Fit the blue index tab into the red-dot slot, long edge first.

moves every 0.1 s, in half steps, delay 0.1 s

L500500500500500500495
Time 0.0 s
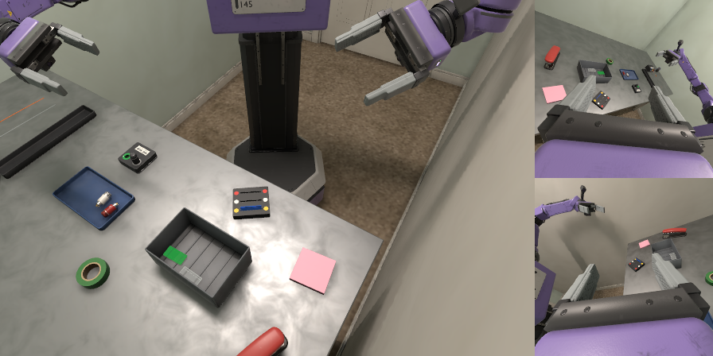C553 R408585380591523464459524412094e361585483 L529576359409531472461459582094e608541451

L492512497498502496500
L480530494498506489491
L461558490496512481500
L446580485494518472490
L436596481492520469500
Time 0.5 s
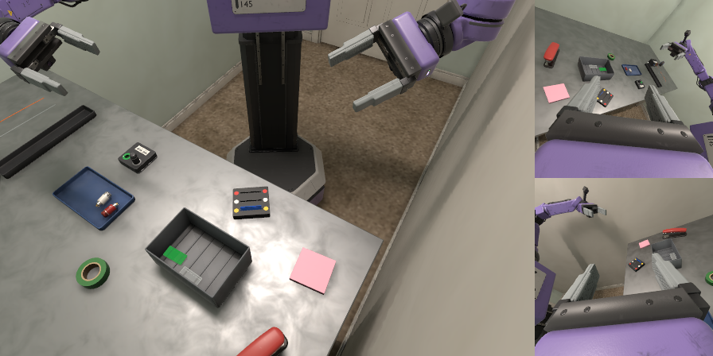C553 R408585380591523464459524412094e361585483 L527580358410536475461463584080e605541448

L434602481491520466491
L435604483491520466500
L437604484492522464490
L438604482492522464500
L440604483492520464491
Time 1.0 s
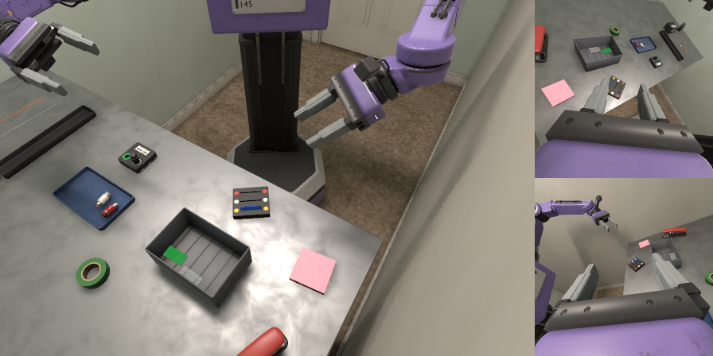C553 R408585380591523464459524412094e361585483 L511605354420559487470478593051e588542434

L440606486489520465500
L442604487489520465491
L444606488489520465500
L445606486491520466500
L450600489490518467500
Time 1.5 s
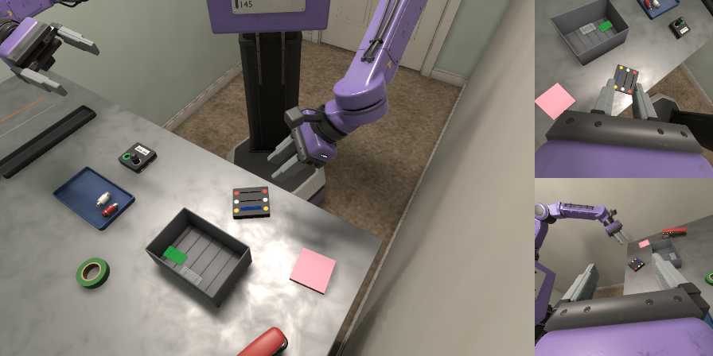C553 R408585380591523464459524412094e361585483 L497629351437578495482492598033e567548423

L456588491492516471500
L467572496492514476500
L476556497495510482500
L487536499496506488500
L494516498
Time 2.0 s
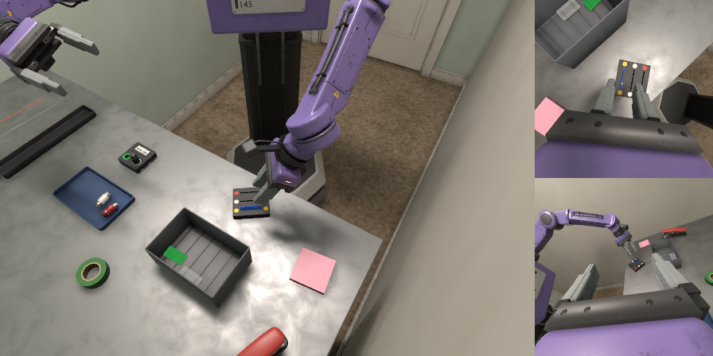C553 R408585380591523464459524412094e361585483 L489646349452588497493499600033e549559418

hold
L501498498498500499500
hold
L500500500500500500495
L497508498
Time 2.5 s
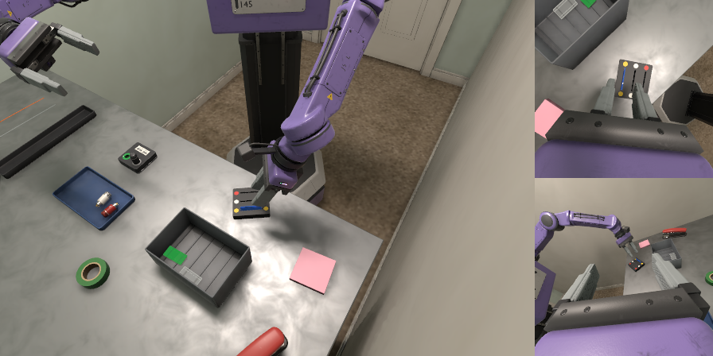C553 R408585380591523464459524412094e361585483 L488647349454589497493500600032e547561418

L491520499500500500495
L484534499
L479544499500500500497
L478542498
L481536500
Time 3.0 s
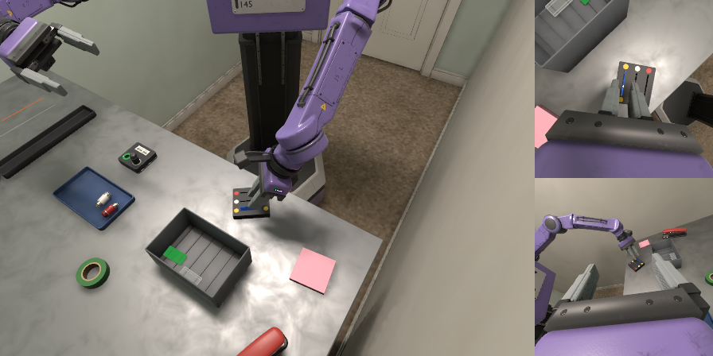C553 R408585380591523464459524412094e361585483 L486652349454589497493500600020e545565417

L486526500
L491518499
L497510498
hold
L500502500
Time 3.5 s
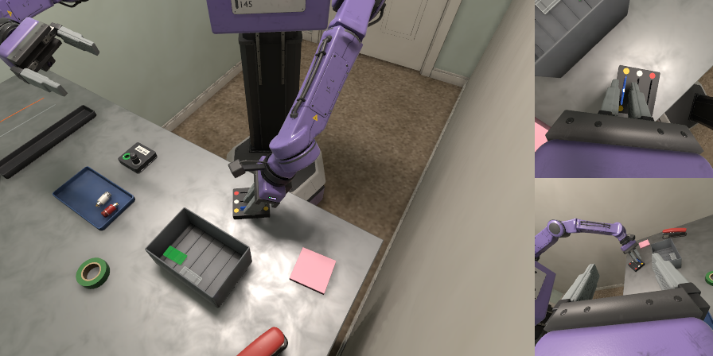C553 R408585380591523464459524412094e361585483 L483658348454589497493500600020e542572417

L500500500498500499480
hold
hold
hold
hold
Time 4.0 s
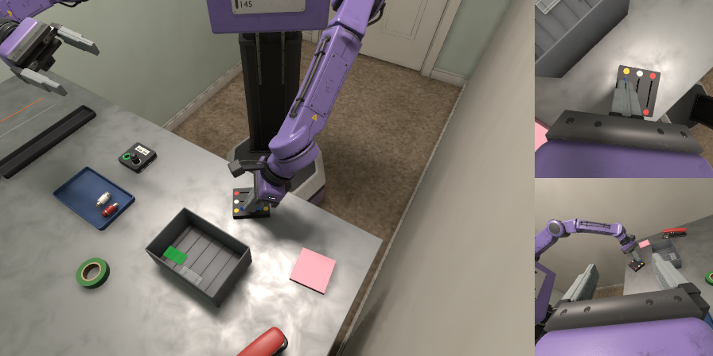C553 R408585380591523464459524412094e361585483 L483658348455589497493500600001e542571417

hold
L500488500
L501476503
L500464504
L501464510
L497470527
L497480546e522446507
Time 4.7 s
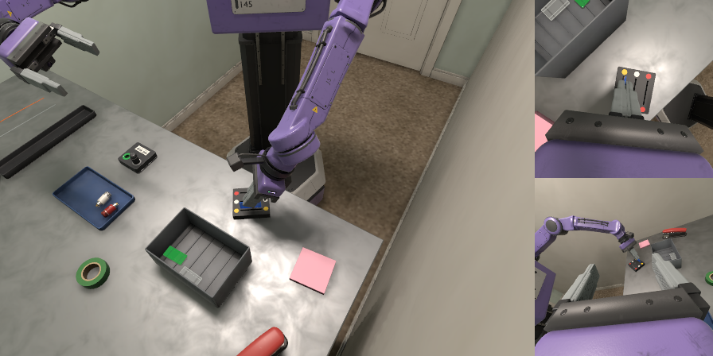C553 R408585380591523464459524412094e361585483 L483653349455589496493501600001e542566418

L497494557e520446510
L497506557
L498518544
L498522525
L498518511
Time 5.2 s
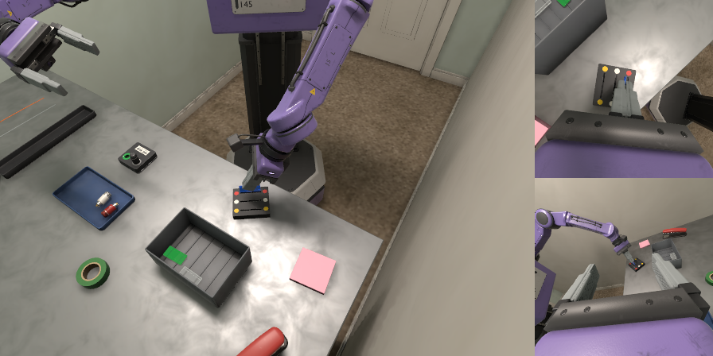C553 R408585380591523464459524412094e361585483 L482652360454589496493501600001e546556420

L501510503
hold
hold
hold
hold
L500504500
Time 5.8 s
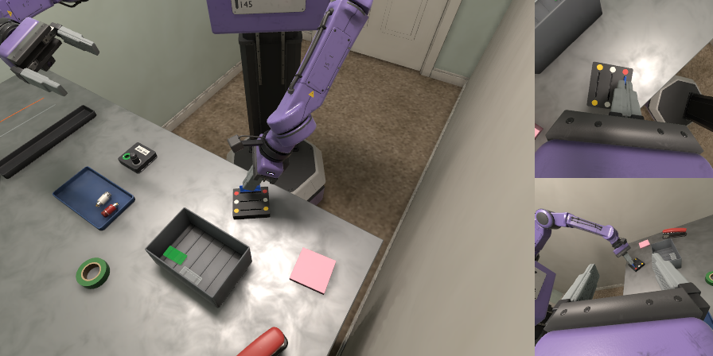C553 R408585380591523464459524412094e361585483 L482655361455589497493500600001e546557419

L500506500
L500510500
L500510500
L502514501
L502514501
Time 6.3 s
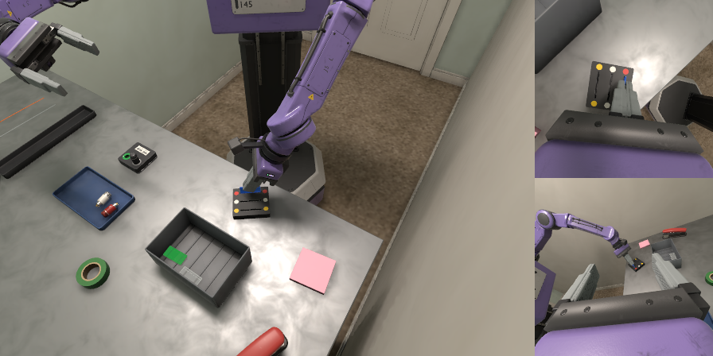C553 R408585380591523464459524412094e361585483 L482656361455589497493500600001e545558419

L500514500
L500512500
L500508500
hold
hold
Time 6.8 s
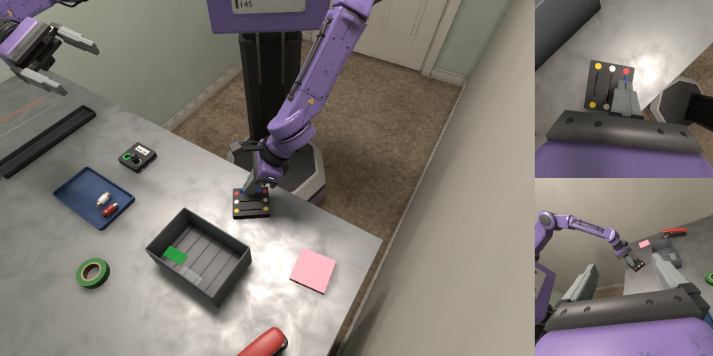C553 R408585380591523464459524412094e361585483 L482658361454589496493501600001e545560419

hold
L502502501503500499512
L502500501503500499519
hold
L500500500
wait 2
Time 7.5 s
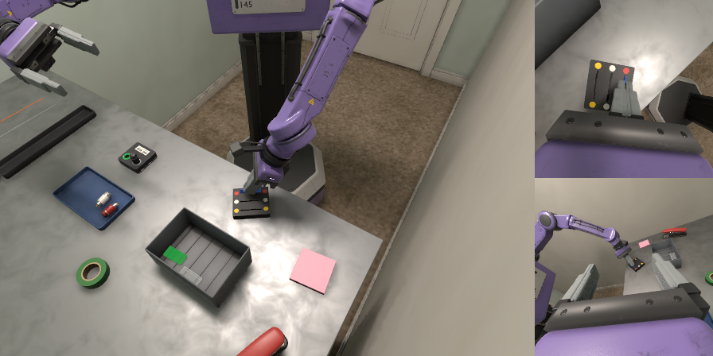C553 R408585380591523464459524412094e361585483 L482658361454589497493499600009e545560419

hold
L502496501500500500509
L506480502
L513456501500500500515
L525428502
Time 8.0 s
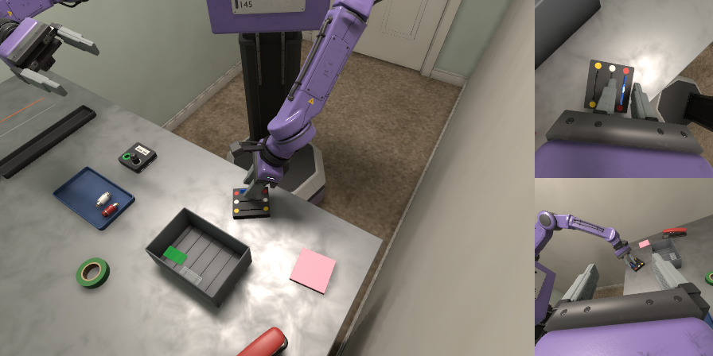C553 R408585380591523464459524412094e361585483 L482658361454589497493499600029e545559419

L534410503500500500506
L539406501
L537416502
L525446502
hold
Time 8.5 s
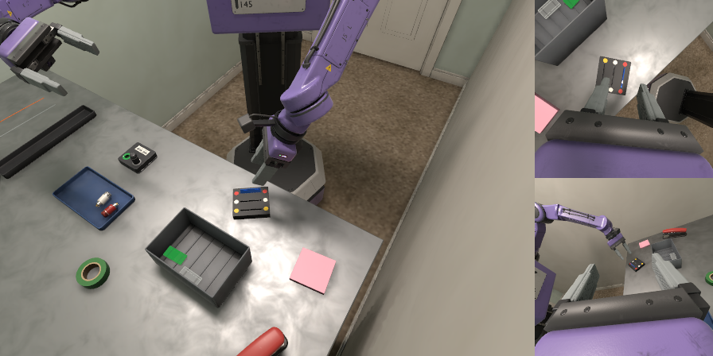C553 R408585380591523464459524412094e361585483 L489640361455589497493500600049e551546423

hold
hold
hold
hold
hold
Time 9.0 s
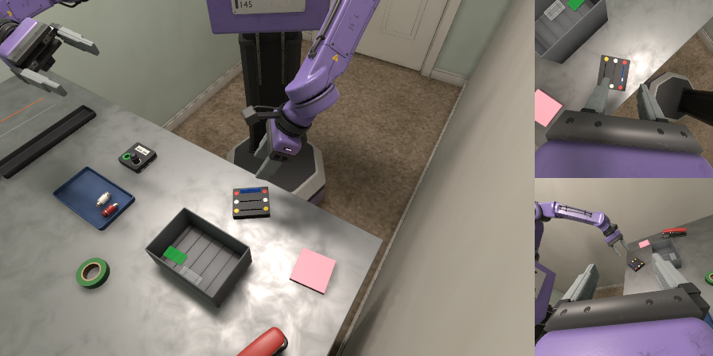C553 R408585380591523464459524412094e361585483 L491637362455589497493499600049e553544424

hold
hold
hold
hold
hold
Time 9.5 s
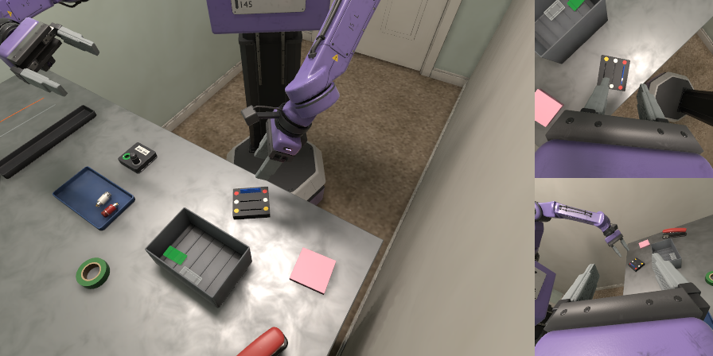C553 R408585380591523464459524412094e361585483 L491637362455589497493499600049e553544424

hold
hold
hold
hold
hold
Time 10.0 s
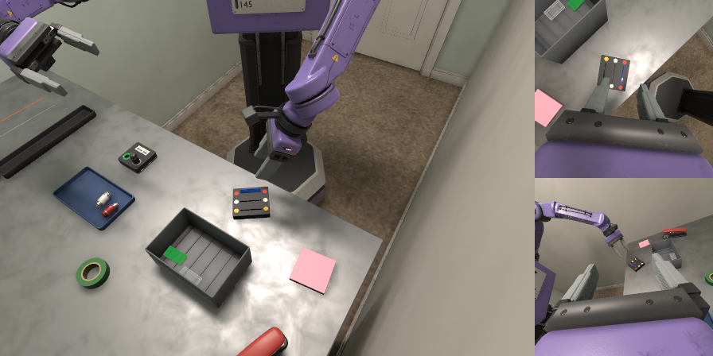C553 R408585380591523464459524412094e361585483 L491637362455589497493499600049e553544424

done
